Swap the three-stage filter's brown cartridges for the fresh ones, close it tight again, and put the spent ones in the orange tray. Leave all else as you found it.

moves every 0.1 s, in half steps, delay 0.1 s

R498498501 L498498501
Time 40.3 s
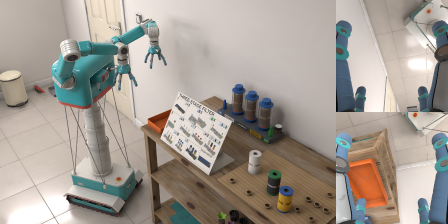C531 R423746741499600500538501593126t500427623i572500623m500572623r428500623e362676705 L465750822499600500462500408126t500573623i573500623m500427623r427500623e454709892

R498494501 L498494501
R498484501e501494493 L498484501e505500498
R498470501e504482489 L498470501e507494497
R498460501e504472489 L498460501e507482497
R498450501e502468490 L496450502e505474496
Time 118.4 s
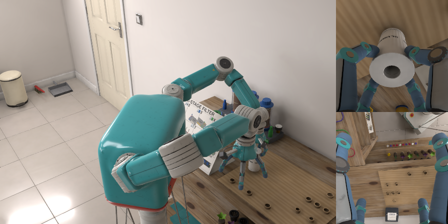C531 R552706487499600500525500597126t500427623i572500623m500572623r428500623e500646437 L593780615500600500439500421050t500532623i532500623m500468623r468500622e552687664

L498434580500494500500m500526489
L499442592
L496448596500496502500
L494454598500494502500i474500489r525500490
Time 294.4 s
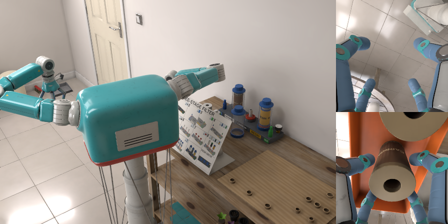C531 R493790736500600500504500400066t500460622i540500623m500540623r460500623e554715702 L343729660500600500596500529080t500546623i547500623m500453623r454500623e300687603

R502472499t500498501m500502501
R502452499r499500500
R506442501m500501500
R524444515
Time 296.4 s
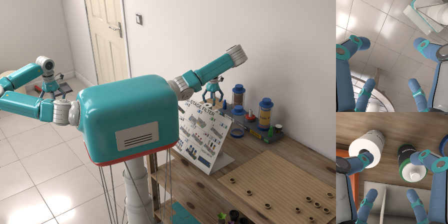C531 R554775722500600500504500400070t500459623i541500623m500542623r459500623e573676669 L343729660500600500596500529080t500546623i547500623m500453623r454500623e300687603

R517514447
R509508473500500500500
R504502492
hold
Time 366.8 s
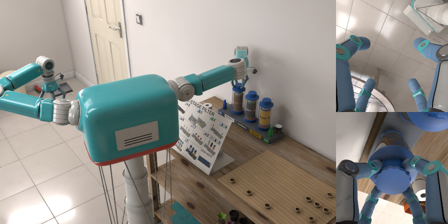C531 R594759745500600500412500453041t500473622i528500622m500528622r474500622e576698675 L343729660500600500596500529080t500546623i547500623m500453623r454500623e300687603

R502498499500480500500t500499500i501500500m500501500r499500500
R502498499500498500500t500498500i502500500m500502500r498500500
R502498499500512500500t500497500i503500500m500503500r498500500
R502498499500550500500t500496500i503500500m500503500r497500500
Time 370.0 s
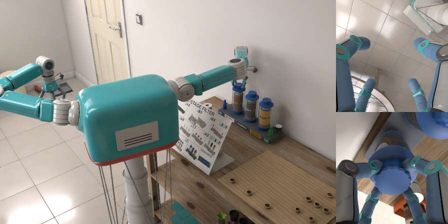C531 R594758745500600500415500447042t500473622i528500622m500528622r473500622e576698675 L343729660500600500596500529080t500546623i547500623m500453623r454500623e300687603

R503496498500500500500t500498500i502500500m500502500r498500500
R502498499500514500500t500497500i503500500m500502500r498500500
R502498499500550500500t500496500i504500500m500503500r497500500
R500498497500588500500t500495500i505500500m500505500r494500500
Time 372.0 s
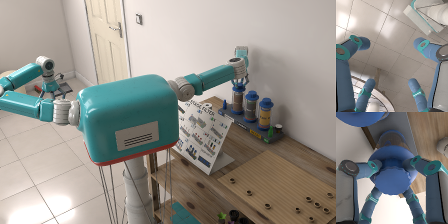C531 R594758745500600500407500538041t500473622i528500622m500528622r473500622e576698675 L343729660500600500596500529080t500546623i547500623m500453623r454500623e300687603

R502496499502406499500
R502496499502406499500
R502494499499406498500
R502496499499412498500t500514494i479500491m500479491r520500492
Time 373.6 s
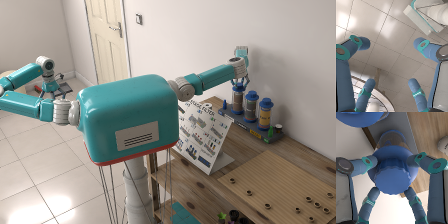C531 R594758745501600500429500571058t500464623i536500623m500536623r464500623e576697675 L343729660500600500596500529080t500546623i547500623m500453623r454500623e300687603

R500498497501564502500t500504500m500495500
Ri495500500r504500500
R500498500500500500500t500504500i495500500m500495500r504500500
R500498500500492500500t500504500i496500500m500495500r504500500
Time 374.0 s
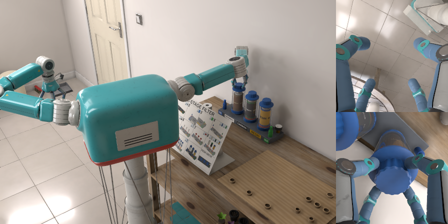C531 R594758745500600500451500587048t500469623i531500623m500531623r469500623e576696675 L343729660500600500596500529080t500546623i547500623m500453623r454500623e300687603

R500498500500472500500i501500500r504500500
R502498499500448500500t500505499i491500498m500492498r508500498
R502498499500428500500t500518492i472500487m500473487r525500488
R500498497500414500500t500529484i458500473m500460473r538500475e502510496
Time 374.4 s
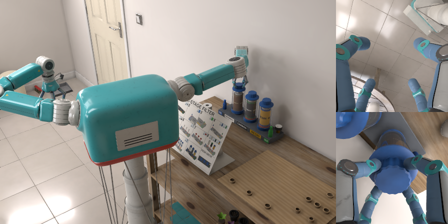C531 R594758745500600500424500565042t500472622i529500623m500528623r473500622e576697675 L343729660500600500596500529080t500546623i547500623m500453623r454500623e300687603

R500496497499410498500m500460473
R502496499499408498500t500526486i462500476m500462476r535500478
R502496499500408500500t500525487i463500477m500463477r534500479
R500494497500408500500i463500478m500464478r534500480
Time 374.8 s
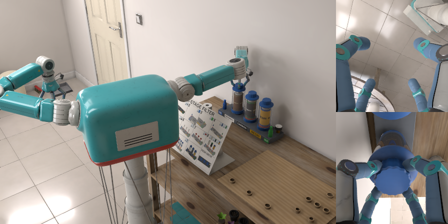C531 R594758745500600500400500501040t500473622i528500622m500527622r474500621e576698675 L343729660500600500596500529080t500546623i547500623m500453623r454500623e300687603

R502496499502408499500t500524487
R503496498502414499500t500519492i471500486m500471486r527500487
R503496498500446500500t500507498i489500497m500489497r510500497
R503496498500480500500t500499500i501500500m500501500r499500500
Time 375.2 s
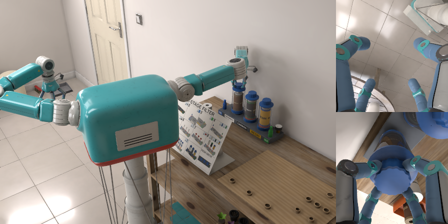C531 R594758745500600500415500447041t500473622i528500623m500527623r473500622e576698675 L343729660500600500596499529080t500546623i547500623m500453623r454500623e300687603

R503496498500498500500t500498500i502500500m500502500r498500500
R503498498500512500500t500497500i503500500m500502500r498500500
R502498499500550500500t500496500i503500500m500503500r497500500
R502498499500586500500t500496500i504500500m500505500r495500500
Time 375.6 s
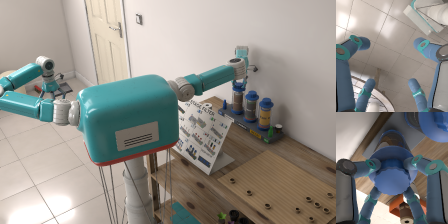C531 R594758745500600500408500460049t500469622i531500623m500531623r470500622e576698675 L343729660500600500596500529080t500546623i547500623m500453623r454500623e300687603

R500498500500600500500t500496501i504500500m500506500r494500500
R500498500500602500500m500504500r496500501
R500496500500602500500m500501500
R499496498500604500500t500499500e500500497
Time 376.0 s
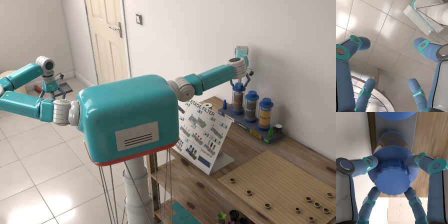C531 R594758745500600500406500535057t500465623i535500623m500536623r464500623e576697675 L343729660500600500596500529080t500546623i547500623m500453623r454500623e300687603

R500498497500604500500
R500500497500596500500t500504500i496500500m500496500r504500500
R500496500500562500500t500505500m500495500r505500500
Rt500505500i496500500m500495500r505500500
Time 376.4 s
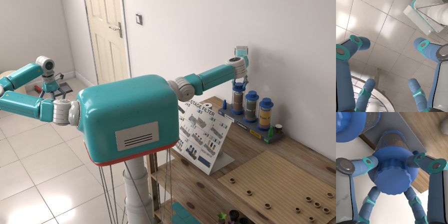C531 R594758745500600500446500584052t500468623i533500623m500533623r467500623e576697675 L343729660500600500596500529080t500546623i547500623m500453623r454500623e300687603

R502498499500502500500t500505500i496500500m500495500r505500500
R502500499500494500500t500504500i496500500m500495500r505500500
Rt500501500i498500500m500499500r501500500
Rt500511496i484500495m500484494r516500494
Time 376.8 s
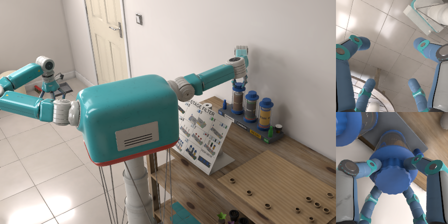C531 R594758745500600500445501584045t500471623i530500623m500529623r471500623e576697675 L343729660500600500596500529080t500546623i547500623m500453623r454500623e300687603

Rt500521490i470500486m500470485r530500485
Rt500525487i466500481m500466480r534500480
R502496499501496502500t500522489i470500484m500470484r529500484
R502496499500476500500t500520491i471500486m500471486r528500486
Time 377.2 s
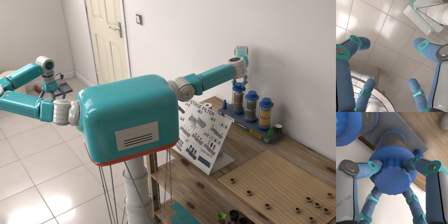C531 R594758745500600500445500583041t500473622i528500622m500527622r474500622e576697675 L343729660500600500596500529080t500546623i547500623m500453623r454500623e300687603

R500496500502452499500i472500486m500472486r527500486
R500496500502432499500
R502496499500420500500
R502496499500416500500
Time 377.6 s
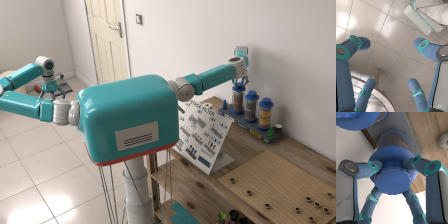C531 R594758745500600500413500549041t500473622i528500622m500527622r474500622e576697675 L343729660500600500596500529080t500546623i547500623m500453623r454500623e300687603

R502496499500414500500
R500496497500414500500
R500496497500414500500
R502496499502414499500t500519492i473500487m500473487r526500487
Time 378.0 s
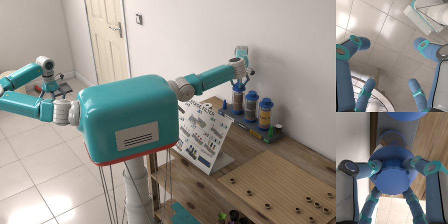C531 R594758745500600500401500486041t500473622i528500622m500527622r474500622e576697675 L343729660500600500596500529080t500546623i547500623m500453623r454500623e300687603

R502496499502420499500e503508500
R499492498500450500500
R499488498
hold
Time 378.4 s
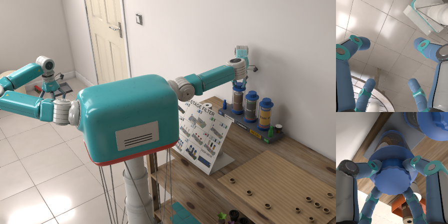C531 R594757745500600500413500450041t500473622i528500622m500527622r474500622e576698675 L343729660500600500596500529080t500546623i547500623m500453623r454500623e300687603

hold
R502494499
hold
R499494498t500518492i474500487m500474488r525500488
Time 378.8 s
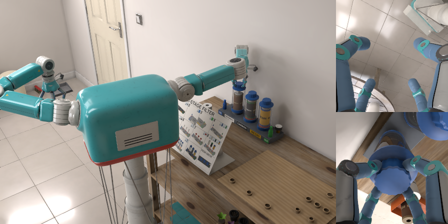C531 R594757745500600500413500450041t500473622i528500622m500527622r474500622e576698675 L343729660500600500596500529080t500546623i547500623m500453623r454500623e300687603

R497478500
R497458500
R497432500
R497412500
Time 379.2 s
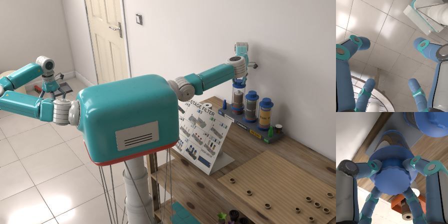C531 R594749745500600500413500451041t500473622i528500622m500527622r474500622e576694675 L343729660500600500596500529080t500546623i547500623m500453623r454500623e300687603

R497396500
R499394498
R500396497
R497404500
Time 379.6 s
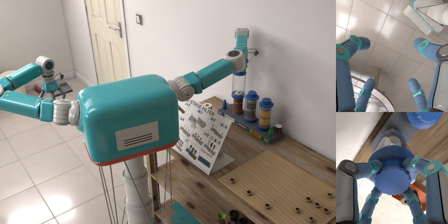C531 R593727745500600500413500451041t500473622i528500622m500527622r474500622e573687677 L343729660500600500596500529080t500546623i547500623m500453623r454500623e300687603

R477424515
R453448534
R434480548e470506550
R424508555e471508545
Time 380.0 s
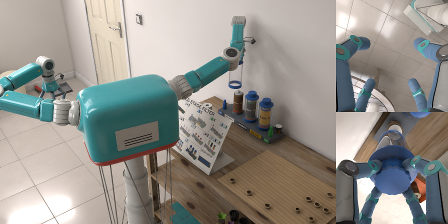C531 R584716752500600500413500451041t500473622i528500622m500527622r474500622e568688687 L343729660500600500596500529080t500546623i547500623m500453623r454500623e300687603

R427538553e476524538
R433560551e480532533
R443576544e483540528
R449582539e484544522
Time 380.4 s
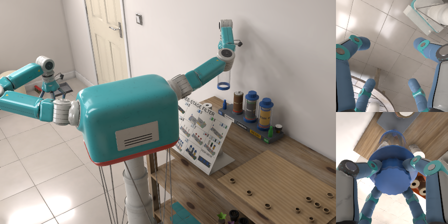C531 R570728763500600500413500451041t500473622i528500622m500527622r474500622e563695694 L343729660500600500596500529080t500546623i547500623m500453623r454500623e300687603

R454590532e486546518
R461592527
R469598521t500519492i473499487m501473488r525499488
R478598517
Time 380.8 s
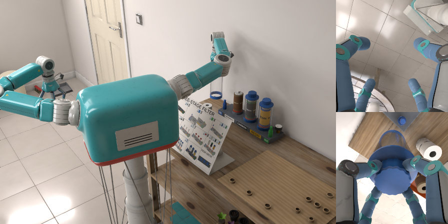C531 R561750770500600500413500450041t500473622i528500622m500527622r474500622e560705698 L343729660500600500596500529080t500546623i547500623m500453623r454500623e300687603

R484594512
R489584506i473499487m501474487r525499488
R496562501
R500538500t500514494i480499491m501480491r519499492
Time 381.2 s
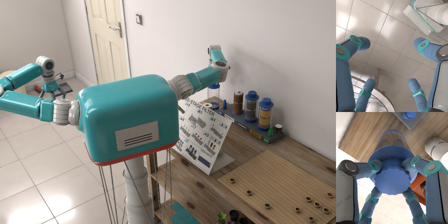C531 R558769772500600500413500450041t500473622i528500622m500527622r474500622e557714699 L343729660500600500596500529080t500546623i547500623m500453623r454500623e300687603

R502516499500498500500t500505499i493500498m500493498r507500498
Rt500499500i501500500m500501500r499500500
Rt500498500i502500500m500502500r498500500
Rt500497500i503500500m500503500r497500500
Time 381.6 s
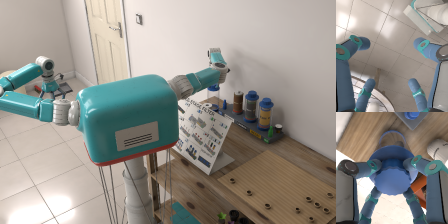C531 R558770772500600500413500450045t500471623i530500622m500530622r472500623e556714699 L343729660500600500596499529080t500546623i547500623m500453623r454500623e300687603

Rt500496500i504500500m500503500r496500500
Rt500494500i506500500m500506500r493500500
Rt500495500
hold
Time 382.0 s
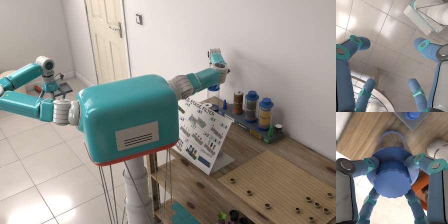C531 R558771772500600500414500450056t500465623i535500622m500535623r466500623e556715699 L343729660500600500596500529080t500546623i547500623m500453623r454500623e300687603

R499492498t500500501i500500501m500501501r499500501
R499482498
R502470499
R502458499i499500500m500499500
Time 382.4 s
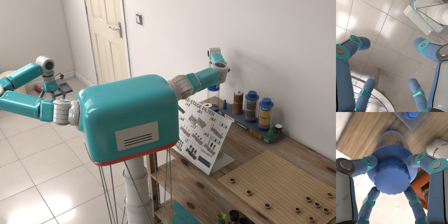C531 R558768772500600500414500450057t500465624i536500623m500536623r464500624e557713699 L343729660500600500596500529080t500546623i547500623m500453623r454500623e300687603

R512458489500504500500t500509500i492500500m500492500r509500500
R534468472500510500500t500513500i488500500m500487500r513500500
R557478456500514500500t500509500i488500500m500487500r512500500
R572482445500516500500t500506499i494500499m500494499r507500499
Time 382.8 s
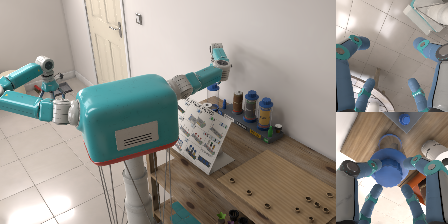C531 R565761767500600500410500455037t500476624i526500624m500526624r475500624e563709694 L343729660500600500596500529080t500546623i547500623m500453623r454500623e300687603

R576486442500516500500m500498499
R578488441500516500500t500507498i493500497m500493497r508500497
R578490441500514500500t500501500i498500500m500498500r501500500
R578492441500514500500t500503499i495500499m500495499r506500499
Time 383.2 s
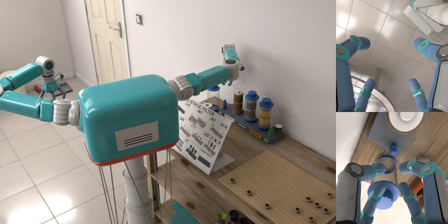C531 R582759754501600500406500466026t500481622i521500622m500520622r481500622e572702682 L343729660500600500596500529080t500546623i547500623m500453623r454500623e300687603

R568494448500516500500t500497501i501500501m500502501r498500501
R552494460500516500500i501500501
R533496475500512500500m500502501
hold
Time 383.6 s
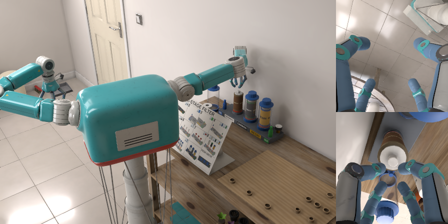C531 R594759745500600500403500477030t500478623i521500623m500521623r480500623e575695675 L343729660500600500596500529080t500546623i547500623m500453623r454500623e300687603

R502498496
hold
Rr499500500
R500510497e503514500
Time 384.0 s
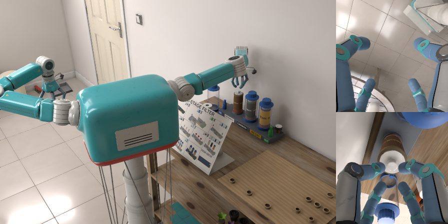C531 R594758745500600500403500477030t500478623i521500623m500522623r479500623e576695675 L343729660500600500596500529080t500546623i547500623m500453623r454500623e300687603

R500530497
R500538497
R500532497
R499522498t500505500i492500500m500492500r508500500
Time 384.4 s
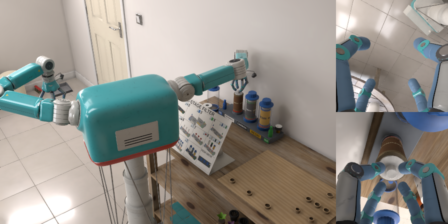C531 R594766744500600500403500477030t500478623i521500623m500522623r478500623e576699675 L343729660500600500596500529080t500546623i547500623m500453623r454500623e300687603

R500516500i490500500m500490500r510500500
R500510500t500505500i495500500m500495500r505500500
Rt500505500i495500500m500495500r505500500
Rt500505500i499500500r501500500
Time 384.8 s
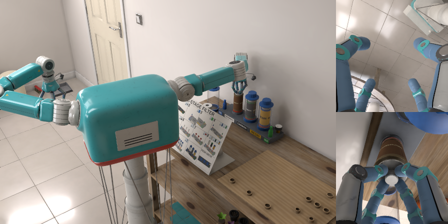C531 R594768744500600500403500477017t500484623i515500623m500514623r485500623e576701675 L343729660500600500596500529080t500546623i547500623m500453623r454500623e300687603

R502498499t500508495i487500493m500487493r513500493
Rt500518488i472500481m500473481r528500481
Rt500522484i467500474m500468474r533500474
hold
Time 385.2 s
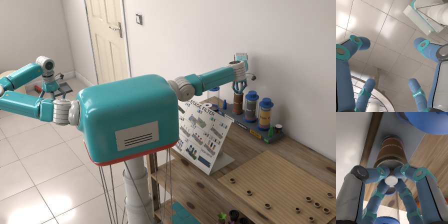C531 R594768744500600500403500477012t500486622i512500622m500512622r487500622e576701675 L343729660500600500596500529080t500546623i547500623m500453623r454500623e300687603

R499486498t500524483i466500471m500467472r535500471
R499468498t500525482i465500469m500466470r536500469
R488456497t500525481m500465469r536500468
R465456494
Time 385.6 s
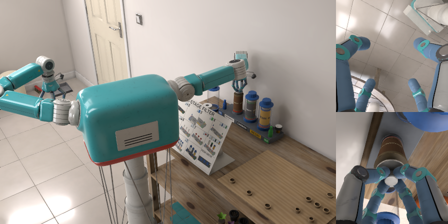C531 R593763744500600500403500477011t500487622i512500622m500511622r487500622e576697675 L343729660500600500596500529080t500546623i547500623m500453623r454500623e300687603

R440464490
R419474489i464500468
R409490486t500526481m500465468r537500467
R409508486
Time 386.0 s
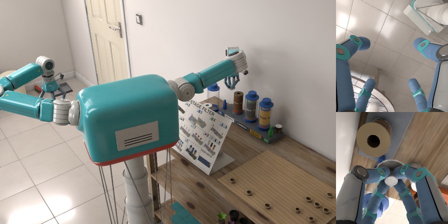C531 R576758742501600500403501477011t500487622i512500622m500511622r487500622e575685672 L343729660500600500596500529080t500546623i547500623m500453623r454500623e300687603

R412524487
R416534489
R419540489
R423544488
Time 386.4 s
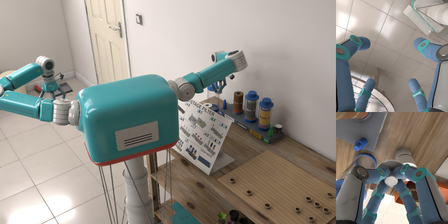C531 R558766739501600500403501477011t500487622i512500622m500511622r487500622e576689673 L343729660500600500596500529080t500546623i547500623m500453623r454500623e300687603

R433542488
R451536492
R472522496501500502500
R489508498
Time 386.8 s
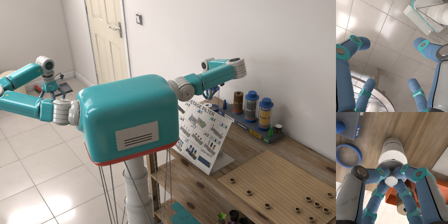C531 R546773738500600500403500477011t500487622i512500622m500511622r487500622e576699675 L343729660500600500596500529080t500546623i547500623m500453623r454500623e300687603

hold
hold
hold
R498518501
R497536502
